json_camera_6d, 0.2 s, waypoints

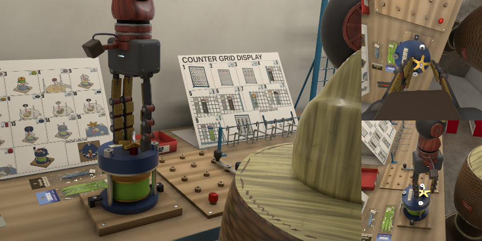R -87 29 681, -3 96 28, 71 22 -67, 52. Camera 385, 2 -96 -28
{"arm": {"position": [-0.087, 0.029, 0.681], "rotation": [0.699, -0.183, 0.691, 0.715, 0.216, -0.665], "gripper": 0.052}}

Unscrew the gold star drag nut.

{"arm": {"position": [-0.086, 0.029, 0.682], "rotation": [0.475, -0.234, 0.848, 0.880, 0.157, -0.449], "gripper": 0.044}}
